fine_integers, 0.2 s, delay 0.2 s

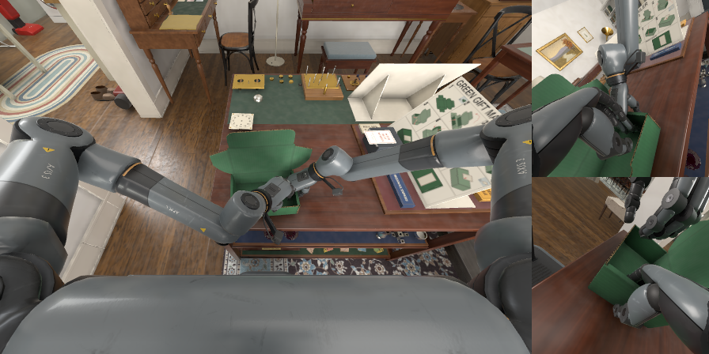R 439 -113 818, -1 -3 -100, -6 100 -3, 8, tips 17 41 121, 25 64 123, 6 66 123, -14 67 121. L 370 -51 930, 19 -13 -97, -76 61 -22, 33, tips 17 -21 123, 26 -72 124, 6 -69 125, -15 -71 121. Base. Head 0 58. Camera 119 1 1467, 53 0 -85, 0 -100 0
43912,-11308,81805,961,-31308,467,760,1698,4094,12109,2509,6401,12317,560,6607,12324,-1433,6670,12138,37042,-5054,93014,-13063,27164,-2963,3305,1667,-2115,12331,2585,-7227,12425,560,-6913,12511,-1474,-7100,12062,0,0,0,9,10106

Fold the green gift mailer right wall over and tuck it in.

43923,-11237,82559,967,-31317,76,3452,1689,2473,12322,2627,7674,12494,560,7723,12457,-1439,7124,12125,38604,1392,94218,-9298,29140,-2371,2430,1719,-2643,12283,2579,-7065,12422,560,-6870,12420,-1504,-7077,12065,0,-1,2,21,10104
